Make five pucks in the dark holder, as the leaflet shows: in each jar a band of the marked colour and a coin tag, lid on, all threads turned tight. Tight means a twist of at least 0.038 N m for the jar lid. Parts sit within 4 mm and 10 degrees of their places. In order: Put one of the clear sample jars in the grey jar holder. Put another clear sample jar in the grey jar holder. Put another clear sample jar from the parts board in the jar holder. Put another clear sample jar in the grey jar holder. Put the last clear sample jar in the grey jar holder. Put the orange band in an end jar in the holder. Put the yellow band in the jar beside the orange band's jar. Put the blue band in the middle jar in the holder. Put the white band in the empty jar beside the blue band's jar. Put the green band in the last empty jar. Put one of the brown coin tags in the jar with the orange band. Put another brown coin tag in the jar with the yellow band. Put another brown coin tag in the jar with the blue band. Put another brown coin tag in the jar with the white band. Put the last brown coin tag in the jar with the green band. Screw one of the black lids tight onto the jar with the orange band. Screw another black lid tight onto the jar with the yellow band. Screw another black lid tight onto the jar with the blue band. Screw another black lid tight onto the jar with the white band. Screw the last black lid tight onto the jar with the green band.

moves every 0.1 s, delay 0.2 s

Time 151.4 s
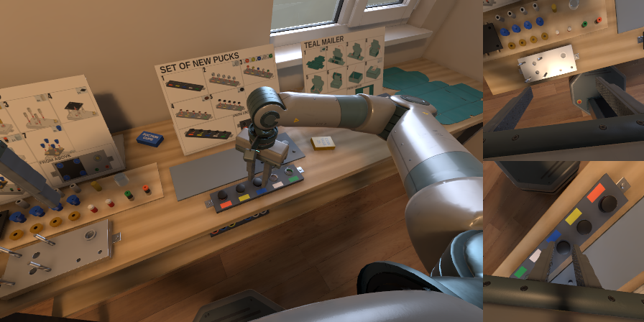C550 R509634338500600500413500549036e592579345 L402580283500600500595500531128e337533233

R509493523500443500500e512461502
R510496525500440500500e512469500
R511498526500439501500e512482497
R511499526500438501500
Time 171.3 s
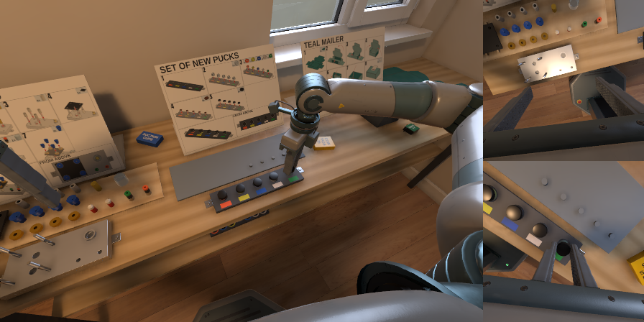C550 R535633350500600500561500579028e619565333 L402580283500600500595500531128e337533233

hold
hold
hold
hold
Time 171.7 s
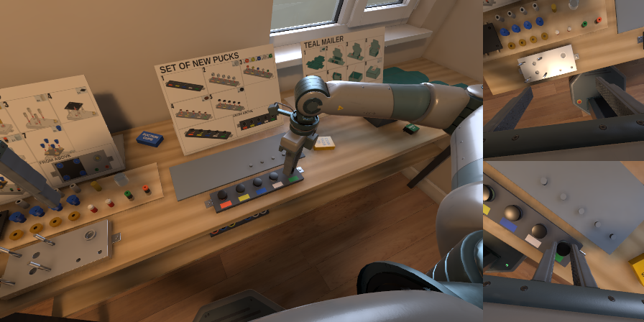C550 R535635350500600500561500579028e619566333 L402580283500600500595500531128e337533233

R501501499500505500500
R501503499500513500500
R501503499500532500500
R501502499500549500500
R501502499500562500500e499504500
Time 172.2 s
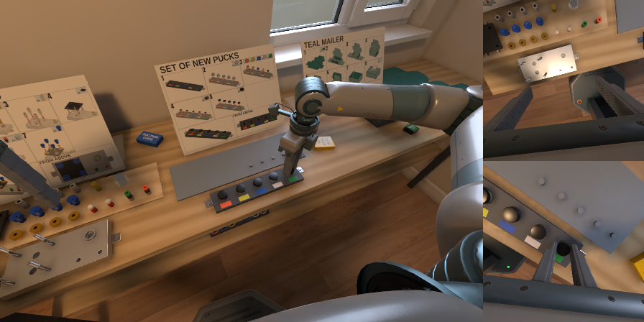C550 R535635350500600500565500576028e619566333 L402580283500600500595500531128e337533233

R501502499500567500500
R501502499500568500500
R501502499500568500500e499504500
R501502499500569500500
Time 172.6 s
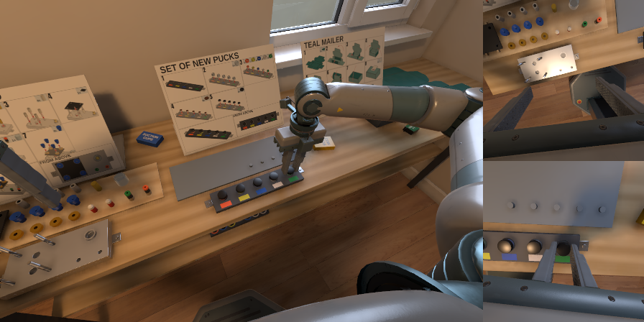C550 R535635350500600500595500532028e619568333 L402580283500600500595500531128e337534233

R501502499500569500500
R500502499500569501500
R500502499500569501500e501504499
R500502499500569501500
